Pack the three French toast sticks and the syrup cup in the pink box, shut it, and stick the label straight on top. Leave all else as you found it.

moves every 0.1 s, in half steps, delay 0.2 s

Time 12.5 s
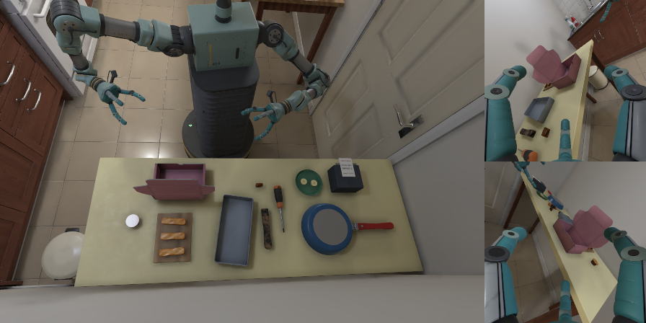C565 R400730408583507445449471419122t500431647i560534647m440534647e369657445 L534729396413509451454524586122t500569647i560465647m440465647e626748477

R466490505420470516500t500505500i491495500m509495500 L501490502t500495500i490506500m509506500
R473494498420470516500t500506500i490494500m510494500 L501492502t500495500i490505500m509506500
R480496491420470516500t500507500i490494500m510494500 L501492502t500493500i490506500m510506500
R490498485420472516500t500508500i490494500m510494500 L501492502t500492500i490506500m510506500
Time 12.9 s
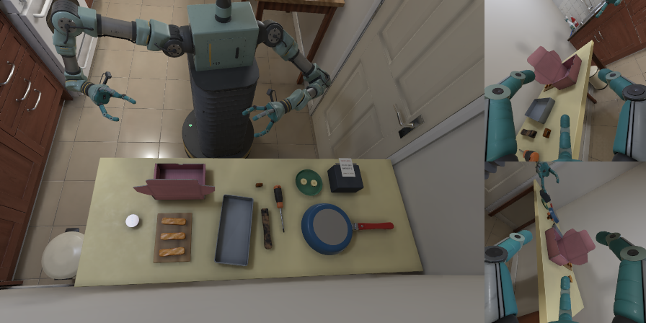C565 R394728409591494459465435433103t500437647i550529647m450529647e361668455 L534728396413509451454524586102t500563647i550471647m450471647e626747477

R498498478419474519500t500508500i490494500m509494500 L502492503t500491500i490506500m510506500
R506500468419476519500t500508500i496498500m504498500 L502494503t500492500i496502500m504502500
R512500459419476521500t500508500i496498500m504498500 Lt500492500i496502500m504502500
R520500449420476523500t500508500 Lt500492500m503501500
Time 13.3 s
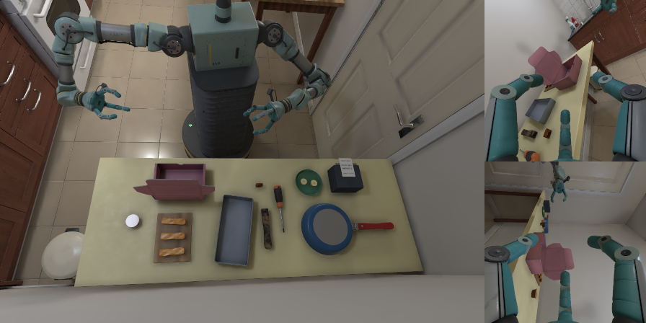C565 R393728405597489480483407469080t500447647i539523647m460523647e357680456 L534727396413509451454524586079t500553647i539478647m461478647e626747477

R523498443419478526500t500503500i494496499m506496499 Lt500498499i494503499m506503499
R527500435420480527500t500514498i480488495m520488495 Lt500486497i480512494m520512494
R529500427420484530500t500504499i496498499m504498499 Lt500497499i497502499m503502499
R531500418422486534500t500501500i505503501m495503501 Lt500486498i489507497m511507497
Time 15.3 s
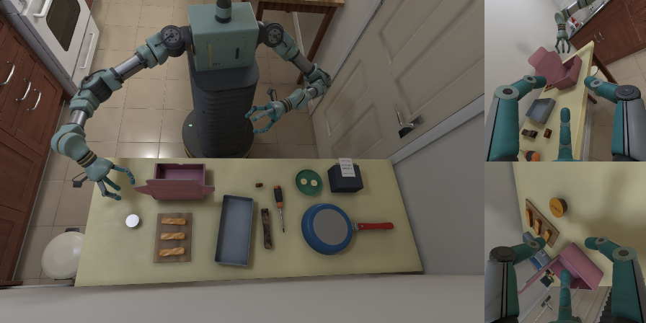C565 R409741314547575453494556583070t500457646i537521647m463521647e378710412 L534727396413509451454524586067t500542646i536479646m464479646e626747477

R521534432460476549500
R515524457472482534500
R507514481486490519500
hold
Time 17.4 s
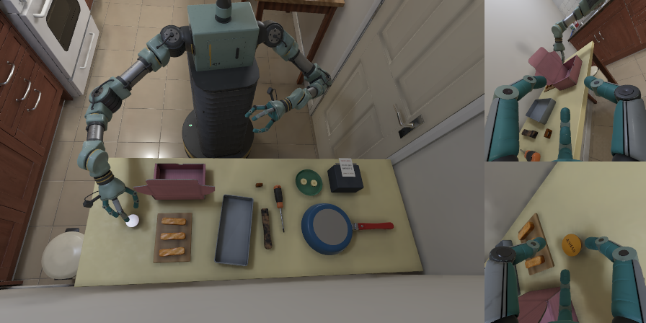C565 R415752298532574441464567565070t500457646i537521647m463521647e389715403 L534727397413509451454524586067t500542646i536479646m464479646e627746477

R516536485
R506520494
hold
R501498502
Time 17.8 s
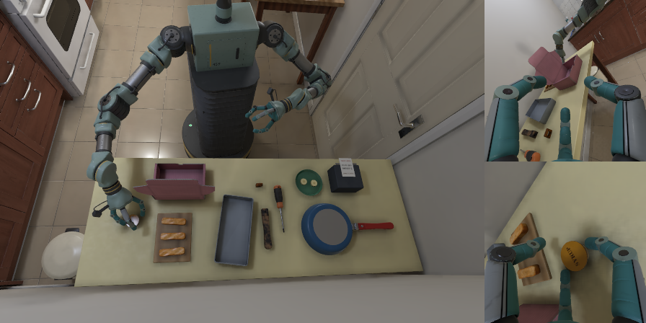C565 R418759294532574441464567565070t500457646i537521646m463521647e394719399 L534727397413509451454524586067t500542646i536479646m464479646e627746477

hold
hold
Rt500504500i496498500m504498500
Rt500508500i493496500m506497500
Rt500504499i495497499m505497499
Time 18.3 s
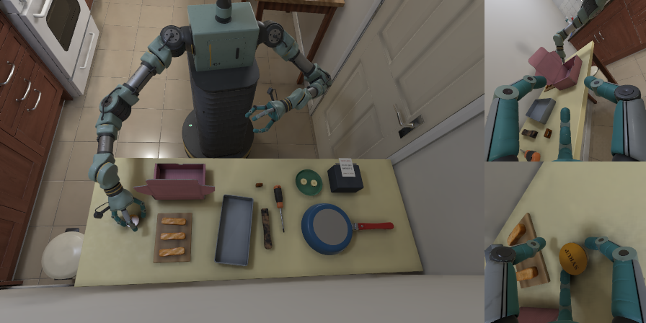C565 R418759294532574441464567565068t500458646i537521646m464521647e394719399 L534727397413509451454524586067t500542646i536479646m464479646e627746477

Rt500507499i490495498m510494498
Rt500503500i498499500m503498500
Rt500503501i497498501m503498501
Rt500499500i500500501m501500500
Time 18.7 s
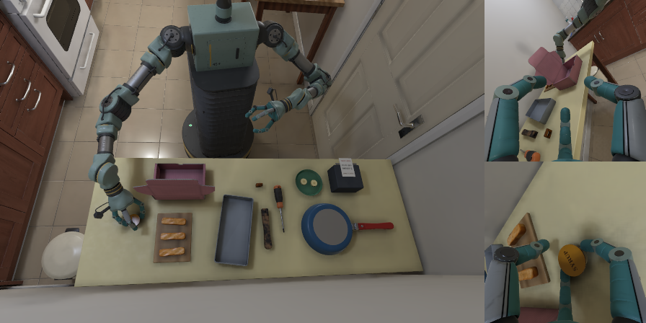C565 R418759294532574441464567565052t500466646i530517646m471516646e394719399 L534727397413509451454524586067t500542646i536479646m464479646e627746477

Rt500502500i495497499m505497499
Rt500506498i491495497m509495497
Rt500507498i489494496m511494496
R500492504t500508498i488494496m512495496
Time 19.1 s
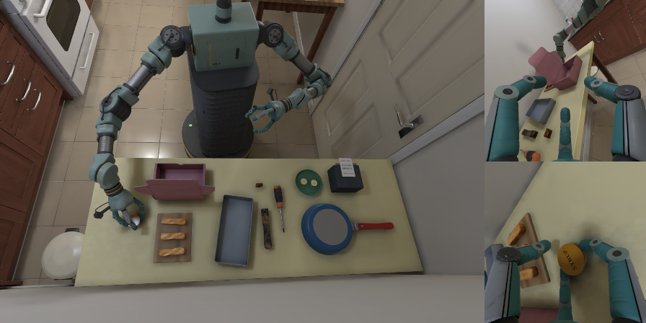C565 R418759294532574441464567565049t500468646i529515646m472515646e394719399 L534727397413509451454524586067t500542646i536479646m464479646e627746477

R500476504t500505499i488496497
R497454509t500495502i499504501m500504501
R483436530m500505502
R469426555501500502500i499505501m500506501
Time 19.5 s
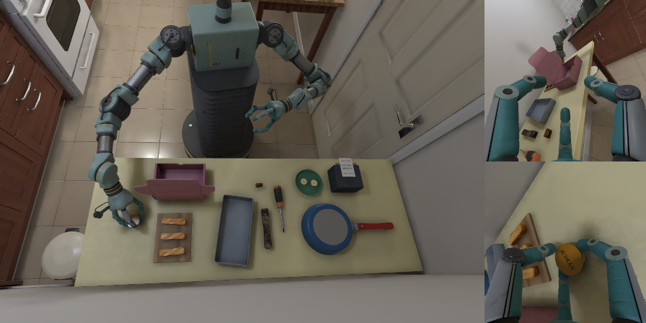C565 R418756294532574441464567565043t500474644i529513646m472513646e394717399 L534727397413509451454524586067t500542646i536479646m464479646e627746477

R459422581i498503501
R459420595501500502500m502501500
R465422605502498503500i497500500m503500500
R479426608503498505500i497499499m503499500
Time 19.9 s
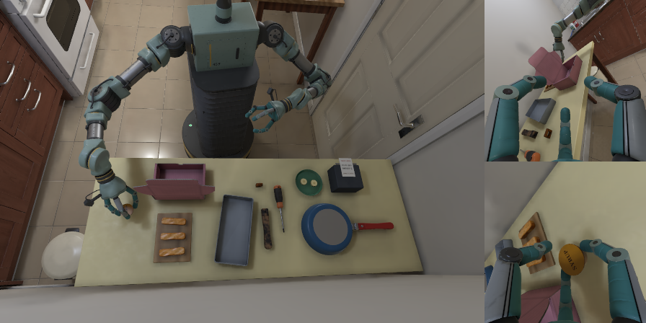C565 R410742308531575441464566565052t500468646i529519648m470519647e381712409 L534727397413509451454524586067t500542646i536479646m464479646e627746477

R500432612502498506500i497498498m503498499
R525440610502498506500i496498498m504498499
R558456601503498508500i496498499m504498499
R588472586504498507500i496498499m504498499
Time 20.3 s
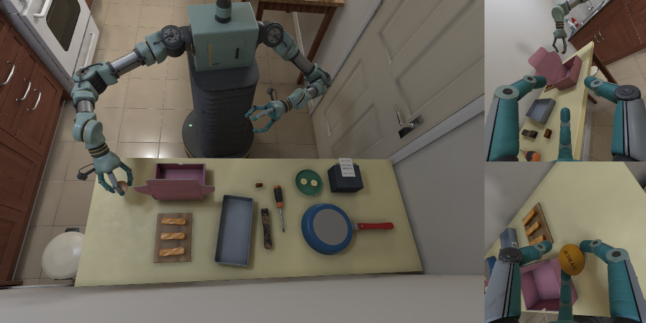C565 R411731328528576442461564566051t500468646i529518647m471518647e369705423 L534727397413509451454524586067t500542646i536479646m464479646e627746477

R612492564505496508500
R623506544504496509500i496498499m505497498
R629516527504496509500i496498499
R630518517504498509500
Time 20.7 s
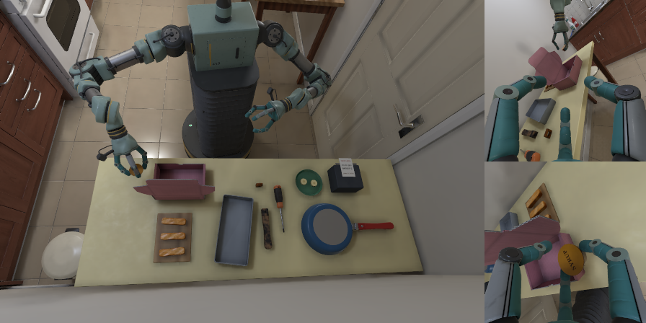C565 R430730338525579444456560566050t500468646i529517647m471516647e370704422 L534727397413509451454524586067t500542646i536479646m464479646e627746477

R630522507505498511500i495498499
R630524500503498512500m505499499
R629524491502498511500
R626524486502498511500
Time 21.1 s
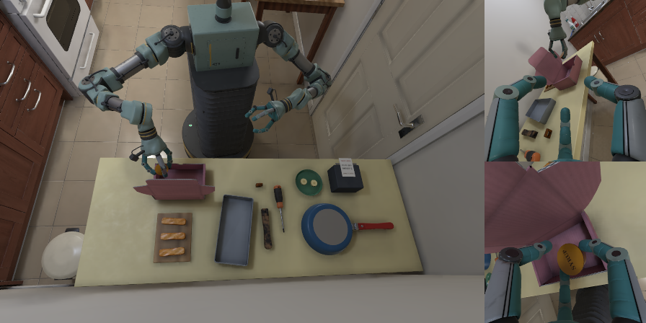C565 R453735339520582447451556567049t500468646i529516647m471515646e382707407 L534727397413509451454524586067t500542646i536479646m464479646e627746477

R614520481503498508500i494499499
R595514482502498506500m506499499
R559508488
R528500496
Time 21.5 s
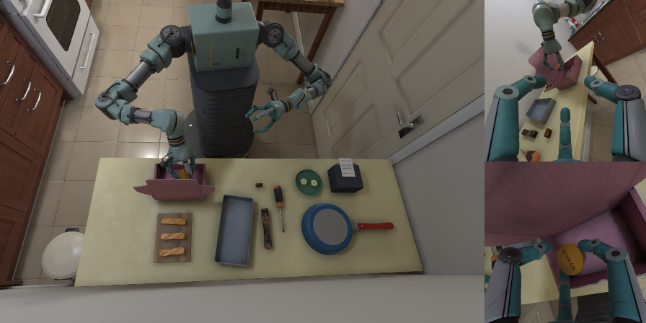C565 R471738335517584448448552568049t500468646i528516647m471516646e399708394 L534727397413509451454524586067t500542646i536479646m464479646e627746477

R506498501m506500499
hold
Ri494499498
Rm507499499
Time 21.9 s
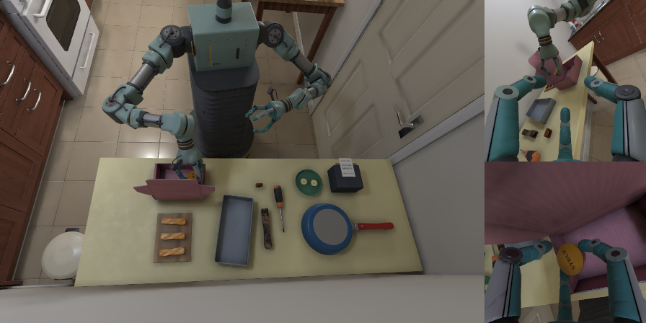C565 R475739335517584448448552568049t500468646i529516647m472516647e403708392 L534727397413509451454524586067t500542646i536479646m464479646e627746477

Ri493500498
hold
hold
R497498502m507499498
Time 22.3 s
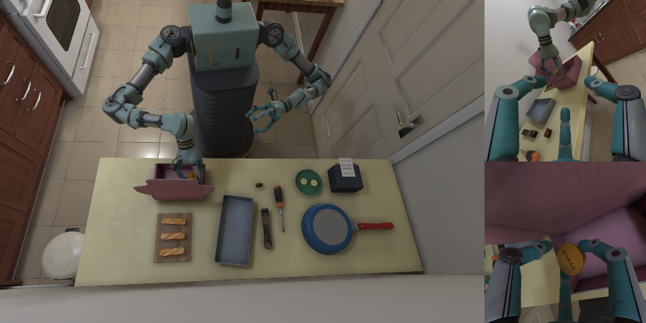C565 R475739335517584448448552568049t500468646i528516646m471516647e403708392 L534727397413509451454524586067t500542646i536479646m464479646e627746477

hold
Rm508499498
R498496501
hold
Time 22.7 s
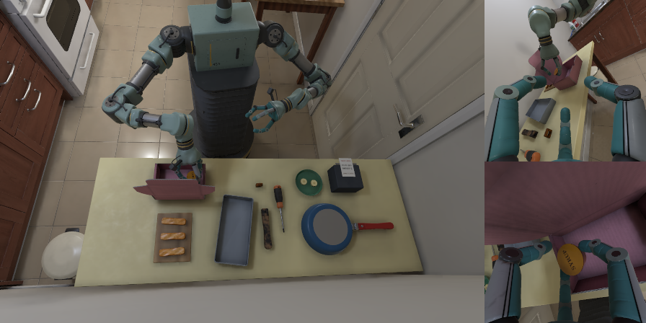C565 R475739334517584448448552568049t500468646i528516646m472516647e402708392 L534727397413509451454524586067t500542646i536479646m464479646e627746477

Ri493499499m508499498
hold
R499508498
R498530494i492499498
R498550489500502500500
R497560488
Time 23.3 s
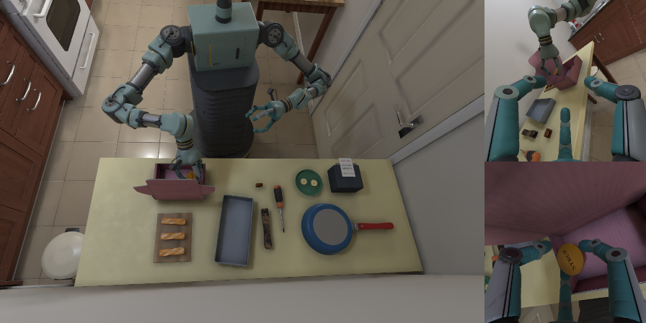C565 R474740334517584448448552567049t500468646i529516647m472516647e402709392 L534727397413509451454524586067t500542646i536479646m464479646e627746477

R495560489m508499497
R496554493i492498498
R499546498
R500538500i491498498
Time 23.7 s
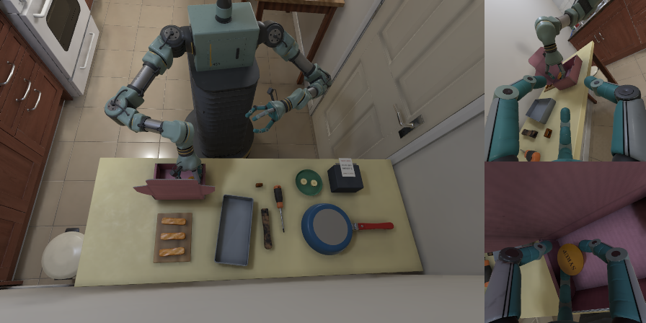C565 R474751332516584448448552568049t500468646i528516647m472516646e402715393 L534727397413509451454524586067t500542646i536479646m464479646e627746477

R501528502
hold
R499502503
Rm509498499
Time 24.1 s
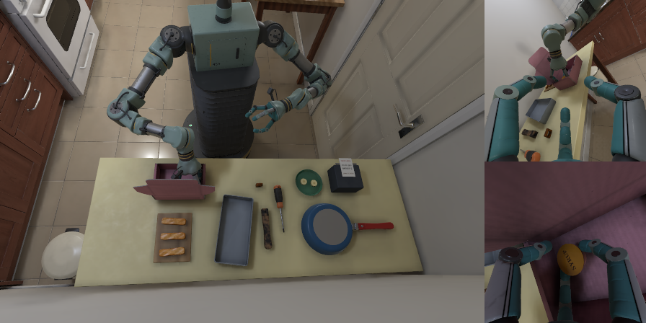C565 R474758331516584448448552568049t500468646i528516647m472516646e403719394 L534727397413509451454524586067t500542646i536479646m464479646e627746477

hold
hold
hold
Rt500499501i492499498m508499498
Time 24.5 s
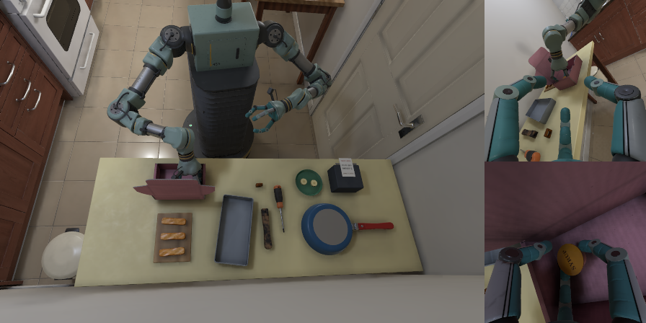C565 R474758331516584448448552568049t500468646i528516647m472516647e402719394 L534727397413509451454524586067t500542646i536479646m464479646e627746477

Rt500491500i499503498m501503498
Ri500504498m499504498
Rt500494500i501505499m498504499
Ri502503499m498503499
